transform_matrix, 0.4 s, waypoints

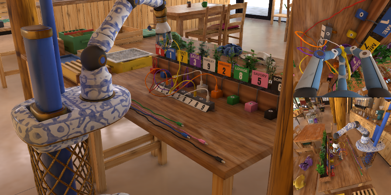R 621 225 1051, 12 -4 -99, 98 -14 12, 6, tips 0 -10 144, 12 8 145, -8 4 145. Base. Camera -519 -1250 1505, 52 77 -38, 82 -57 -4
matrix: 0.147 0.982 0.120 0.621 0.989 -0.143 -0.043 0.225 -0.025 0.125 -0.992 1.051; gripper: 0.006; thumb: 0.000 -0.010 0.144; index: 0.012 0.008 0.145; middle: -0.008 0.004 0.145
base: 0.000 0.000 0.000

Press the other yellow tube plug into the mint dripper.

matrix: -0.025 0.968 0.249 0.679 0.999 0.030 -0.014 0.229 -0.021 0.248 -0.969 0.979; gripper: 0.037; thumb: 0.000 0.019 0.122; index: -0.025 -0.014 0.109; middle: 0.028 -0.016 0.108
